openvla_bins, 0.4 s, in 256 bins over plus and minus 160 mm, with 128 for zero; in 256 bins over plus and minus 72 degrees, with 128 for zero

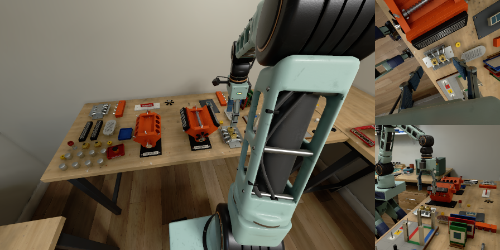R 205 -44 663, 9 70 71, 4 -71 70, 92. Base. Camera 1393, 0 -70 -71

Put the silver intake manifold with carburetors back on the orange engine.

147 165 166 126 111 122 169 128 128 128
